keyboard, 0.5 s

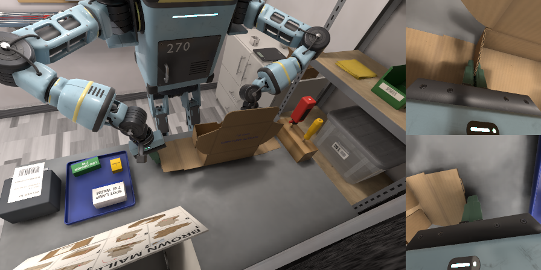R -94 653 412, 28 96 0, -90 26 -35, 0. L 270 651 521, 13 83 -54, -93 -8 -35, 3. Base. Camera 673, 9 76 64, 99 -12 0

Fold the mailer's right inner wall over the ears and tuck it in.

R> d10 r37 w4 L> x3
